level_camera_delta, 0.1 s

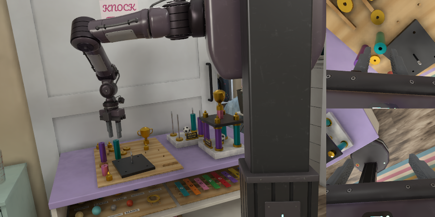R 494 124 1095, 0 100 0, 99 0 -12, 110. L -250 335 1113, 0 100 0, 88 0 -47, 38. Base. Camera 459, -2 21 98, 100 9 0

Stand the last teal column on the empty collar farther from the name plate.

R500500500500500500500 L500509500 B500500500
